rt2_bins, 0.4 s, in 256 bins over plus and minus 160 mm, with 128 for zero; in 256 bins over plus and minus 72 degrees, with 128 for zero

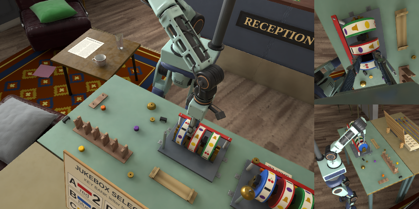R 427 216 143, 0 0 -100, 100 -8 0, 41. Base. Camera 941 279 855, -59 -27 -76, -46 88 5

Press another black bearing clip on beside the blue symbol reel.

0 141 85 166 128 128 128 159 128 128 128
